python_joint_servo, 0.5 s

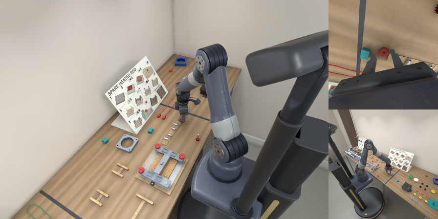R joints 34 35 103 0 42 -66, 384 -217 857, 0 0 -100, -54 84 0, 43. Torso joints 480. Base. Camera 13 554 1753, 39 -60 -70, -87 -49 -6
arm.servo_j([0.590, 0.616, 1.793, -0.001, 0.728, -1.158])
arm.gripper.move(0.043)
torso.move(0.480)
base.move(0.000, 0.000, 0.000)

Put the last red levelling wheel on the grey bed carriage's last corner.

arm.servo_j([0.587, 0.662, 1.812, 0.008, 0.659, -1.163])
